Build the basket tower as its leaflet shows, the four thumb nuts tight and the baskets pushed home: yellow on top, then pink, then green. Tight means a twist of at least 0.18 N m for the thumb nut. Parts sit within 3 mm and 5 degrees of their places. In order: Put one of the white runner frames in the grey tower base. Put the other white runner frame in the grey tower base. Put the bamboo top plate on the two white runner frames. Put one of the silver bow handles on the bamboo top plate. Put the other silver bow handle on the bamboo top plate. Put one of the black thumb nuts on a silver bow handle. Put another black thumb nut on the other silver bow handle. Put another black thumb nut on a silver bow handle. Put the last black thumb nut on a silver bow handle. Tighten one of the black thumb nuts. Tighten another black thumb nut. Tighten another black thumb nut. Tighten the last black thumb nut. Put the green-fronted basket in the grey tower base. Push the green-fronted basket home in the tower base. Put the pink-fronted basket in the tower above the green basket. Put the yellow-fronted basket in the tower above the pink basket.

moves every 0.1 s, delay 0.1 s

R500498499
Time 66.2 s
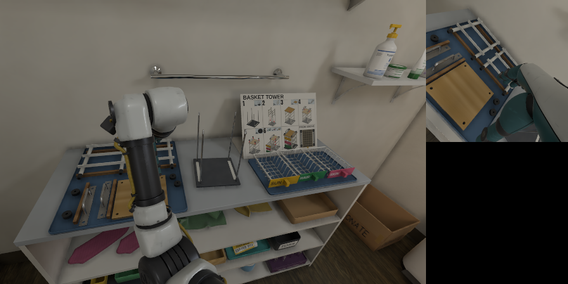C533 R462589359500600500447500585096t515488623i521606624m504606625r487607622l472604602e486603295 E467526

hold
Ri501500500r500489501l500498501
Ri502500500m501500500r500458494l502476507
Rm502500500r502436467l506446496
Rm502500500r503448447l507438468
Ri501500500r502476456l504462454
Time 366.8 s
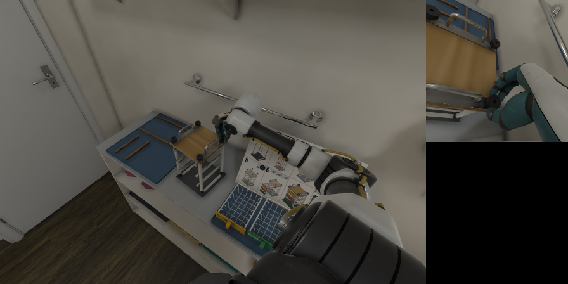C543 R509633400500600500460500591017t515531624i524564625m506563625r490541557l478542551e571598317 E457543

R499498500500546499500t501507498i499497499m500497499r500501500
R498498499500524499500t500501500i500501500m500501500r500499500
R499499500500495499500t500499500i500503500m500503500r500499501
R500499500500466499500t501497500i500505500m500505500
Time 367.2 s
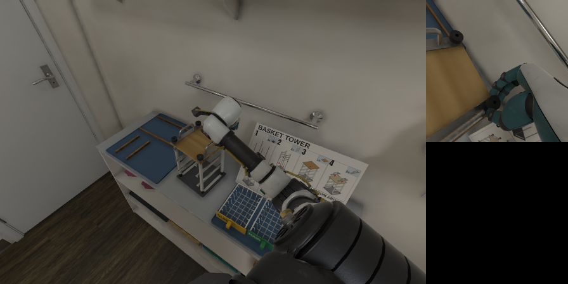C543 R509633400499600501517500598019t514530624i524564625m506563625r490542556l478542551e550615315 E457543

R501499499499451499500i500503500
R500498498499448500500i500501500
R499498498499450501500i500499500
R498497498500454501500t500499500r500500502l500499501
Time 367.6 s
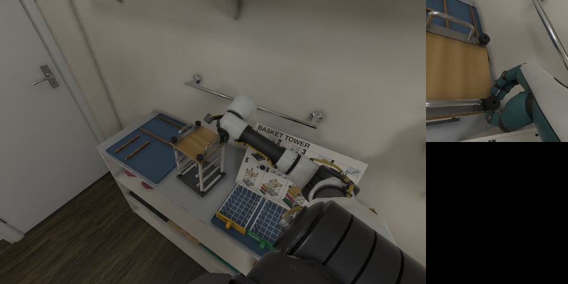C543 R509633400501600500462500592026t515527625i524568625m506567625r490542557l478542551e569600317 E457543

R498498499500459501500i500500501r500500504l501497503
R499498500500461500500t500505500i500497500m500495500r500499509l501497508
R500498500499461500500i500496500
R499498499499459501500i500495500l500500505
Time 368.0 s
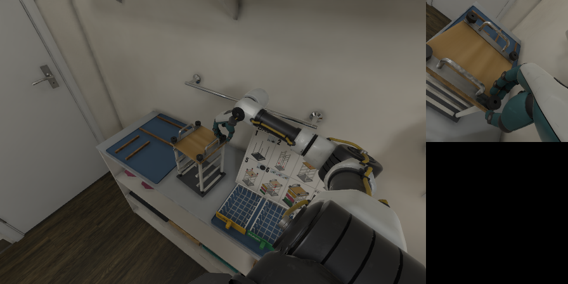C543 R509633400501600500416500555025t515527625i524567625m506567625r490541561l479539555e574590321 E457543

R498498499500466501500t500502499i499499500m500499499
R498498498500481501500t500508498i499497499m500498499r500500498l500501499
Rt501514496i499495498m500496498r500500497l501500497
R500497498500500500500t501510497i500497499m500498499l501501497
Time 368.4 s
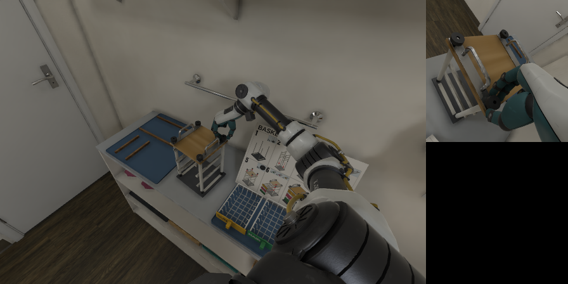C543 R509633400500600500401500513020t515529624i523565625m506563625r490541566l478539559e563593326 E457543

R500498498500508500500t501511497i500495499m500496499r500500497l501501497
R499498498500523499500t501511497i499494499m500495499r500500497
R499498498500534499500t501510498m500496499l500500498
R499498498501539500500t502509498i499495499r500500497l500500498
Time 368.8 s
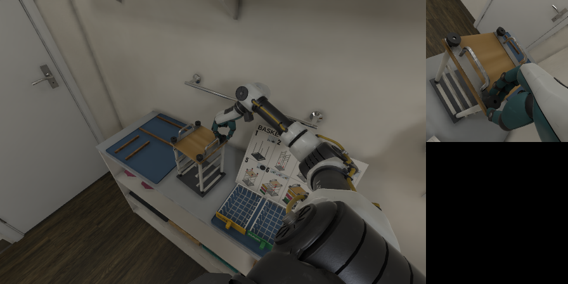C543 R509633400500600500404500526018t514531624i524564625m506563625r490541562l479540555e567592324 E457543

R499498498501539501500t502511497m500496498l500500498
R499498499501539501500t503513496i499494498m500495498r500501497l500501498
R499498499500543500500t503514496m500494498l500501498
R498498499500548500500r500501498
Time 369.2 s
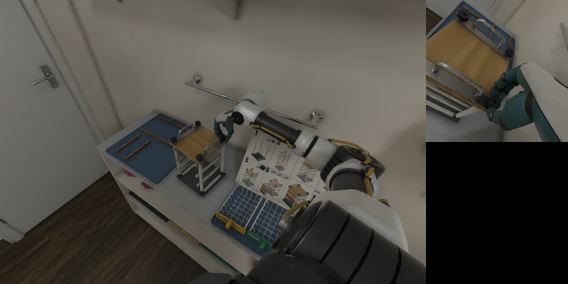C543 R509633400500600500431500572018t514531624i524564626m506563625r490541559l479540553e575590319 E457543

R498498500500552500500i499493498l500501499
R499498500500555500500r500501499l500501499
R499498500500547499500t501508498i500496499m500497499
R498498500500526498500t500501500i499500500m500501500r500500501l500499500
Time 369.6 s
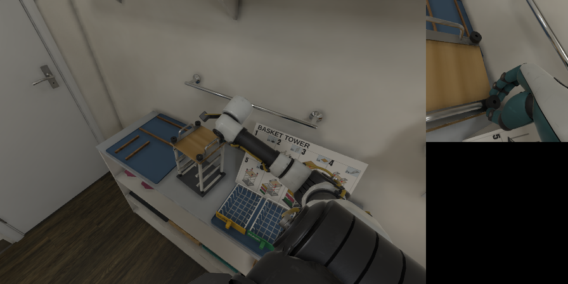C543 R509633400499600500495500600017t515531624i524564625m506562625r490542557l478542551e559610315 E457543

R499498500500498499500t500499500i500502500m500503500r500499501
R500498500500469499500t501497500i500505500m500504500l500499501
R501498499500452499500m500504500
R501498498499447500500t500499499i500502500
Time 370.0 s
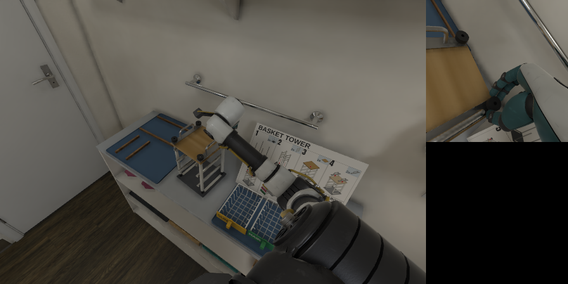C543 R509633400500600501499499600023t514527625i523566625m506565625r490541558l478541551e557611315 E457543

R499498498499450500500
R498497499500455501500t500499500r500500502l501499502
R498498499500459501500r500499504l501499504
R499498500500460500500t501504500i500495500m500495500r500499508l501499507
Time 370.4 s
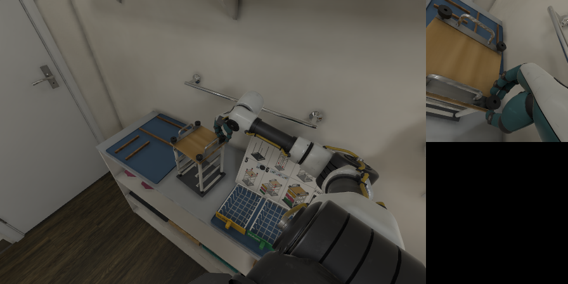C543 R508633400501600500436500577026t514526624i524568625m506568625r490541558l478540552e574592319 E457543

R500498500500460500500t501505500
R500499500499459501500t500505500i500495500
R499498499499465501500t500501500i500499500m500499500
R498498498500480501500t500505499i499496499m500497499r500500499
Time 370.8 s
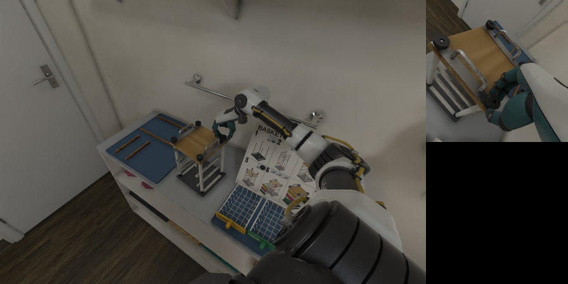C543 R509633400501600500405500530021t515529624i524565626m506564625r490540566l479539559e568592324 E457543

Rt501511497i499494498m500496498r500500497l500500497
Rt501510497i499496498
R500498498500506499500t501511497i500494498m500496498r500500497
R500498498500521499500t501510498r500500497l501501498
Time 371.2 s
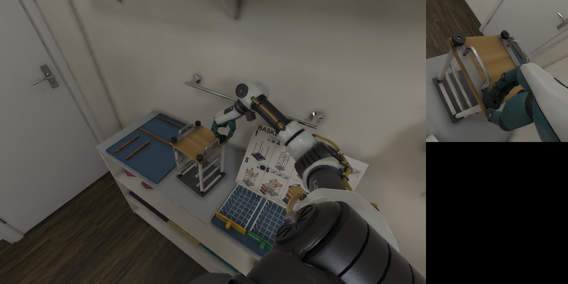C543 R509633400500600500401500513018t515530624i523564625m506563625r490540563l479540557e563593326 E457543

R500498498500533500500l501501498
R500498498501539500500i499495499r500500497l501501498
R499498498501540500500t502511497i498494499m500495499r500500497l500500498
R499498498501540501500t502512496i498493498m499494498l500500498
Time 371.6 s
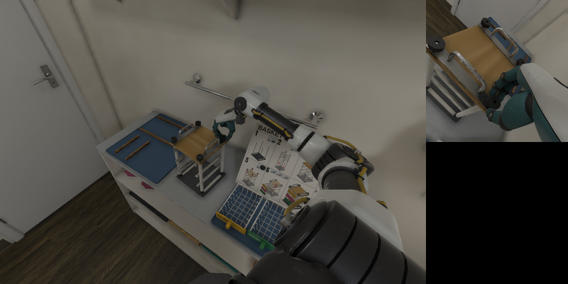C543 R509633400501600500413501550018t514530624i524564625m506563625r491540560l479540555e573590321 E457543

R499498499500542501500t503513496i499492498m499493498r499501498l500500498
R499498499500547500500l500501498
R499498500500551499500r499501498
R499498500501555499500r500501499l500501499
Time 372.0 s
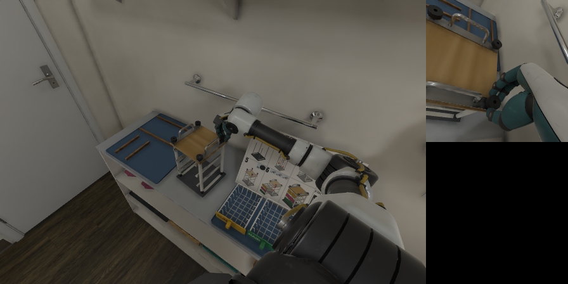C543 R509633400500600500457500590017t515531624i524564625m506562625r490541558l479541552e571597317 E457543

R498498499501549499500
R498498499500529499500
Rt502514496i498493498r500502499
R500498499500502499500
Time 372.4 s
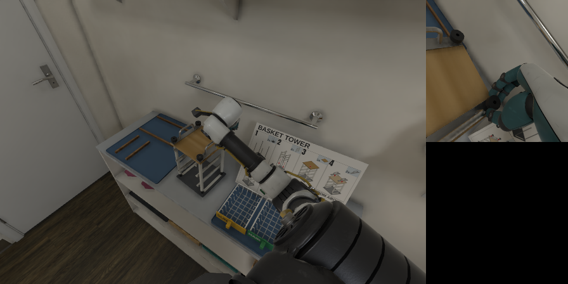C543 R509633400500600500517500599017t514530624i524563625m506562625r490541557l478542551e550615314 E457543

hold
Rt502513496i499494498m500496498
Rt502509498i499496499m500498499
Rt501504499i500498499m500499499
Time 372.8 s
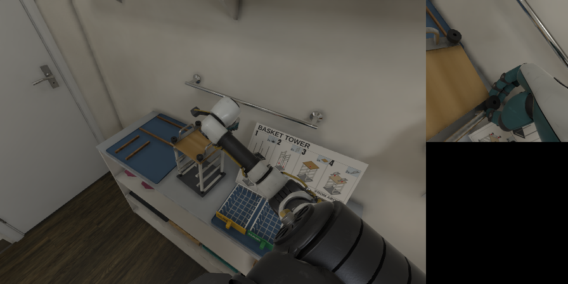C543 R509633400500600500519500598017t515530624i524563625m506561625r490543556l478542551e548616314 E457543

R499498500500498500500t500499500i500501500m500501500
R499498500500481500500t500497500i500503500m500502500
R499498500500460500500t500496500i500504500m500504500
R500498498500448500500i500504500
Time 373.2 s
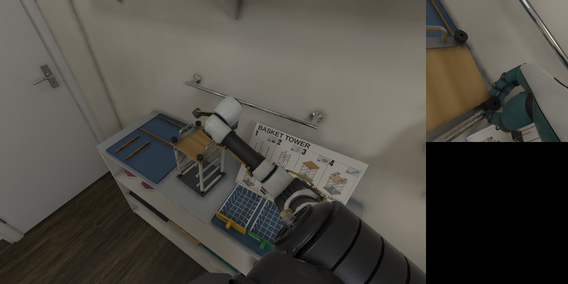C543 R509633400501600500501500600022t515527624i524565625m506563625r490543556l478542551e552614315 E457543

R500498497499447501500
R499498498499451501500m500502500r500498504l500498502
R498497499500457501500r500499503l501497503
R498498499500461501500m501502501r500498507l500498505
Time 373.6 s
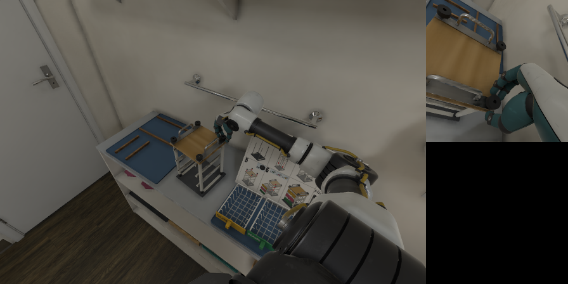C543 R508633400501600500436501577028t515525624i524568625m506567625r490542558l478541552e573594318 E457543

R499498500500461501500t500506500i500495500m501496501r500499507l500499507
R500498500500460500500r500499506
R499498499500460500500i500495500m500494500
R498499498500470501500t500501500i500499500m500498499
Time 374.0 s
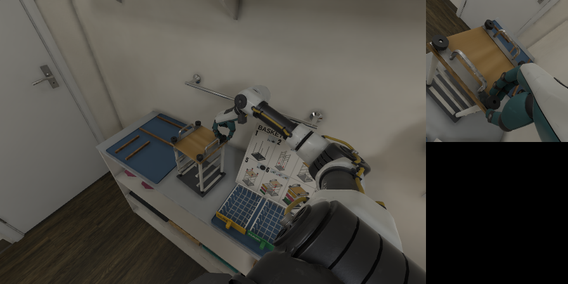C543 R509633400501600500405501532021t515529625i524565626m507564626r490540565l478539559e570591323 E457543

Rt501506498i499497499m500497498r500500499l501500499
Rt501511497i499496499m500497498r500500497l501500497
R500498498500501500500t501509497i499497499m500499499
R500498499500512499500t501509498i500497499m500498499r500500497l501500497
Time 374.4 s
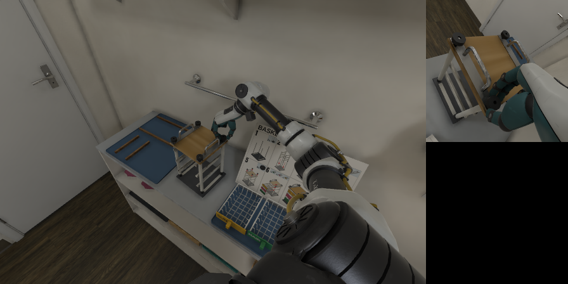C543 R509633400500600500401500513019t515529624i523564625m506563625r490540564l479539558e563593326 E457543

R500498499500528499500i500496499r500500497l501501497
R500498498500538500500
R499498498501540501500t501510498i499495499m500496499r500500497l500500498
R498498498501539501500r500500497l500500498
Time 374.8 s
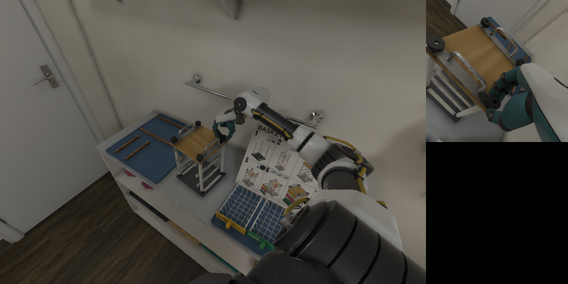C543 R509634400500600500413500550018t514530624i524564625m507563625r491540561l479540555e571591322 E457543

R498498499500540500500t502511497i499494498m499494498l500500498
R498498499500545500500t503513496i499493498r499501498l500501498
R498498499500550500500t503514496m499494498
R499498500501554500500l500501499
